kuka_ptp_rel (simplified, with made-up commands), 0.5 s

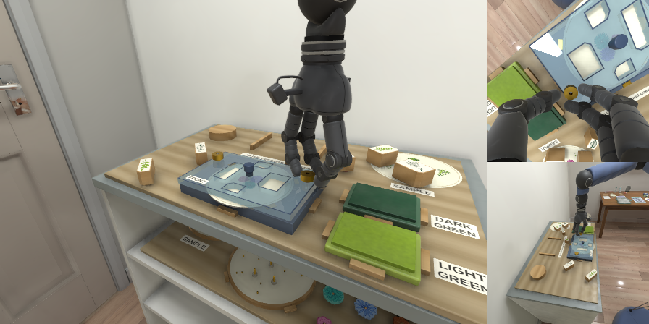R joints 114 60 -118 110 -80 8 81, 691 -444 73, 0 0 -100, 55 83 0, 18, tips 0 -24 175, 15 27 177, -15 5 170. Torso joints 612. Camera 321 -587 276, 70 57 -43, 61 -79 -5

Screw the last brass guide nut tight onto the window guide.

PTP_REL {A1 -0.05, A2 -0.02, A3 -0.01, A4 -0.08, A5 0.05, A6 0.01, A7 -0.06}
GRIP(40.4)
SET_index({index_x 0.0, index_y 4.2, index_z 0.3})
SET_middle({middle_x 0.0, middle_y 3.7, middle_z 3.2})
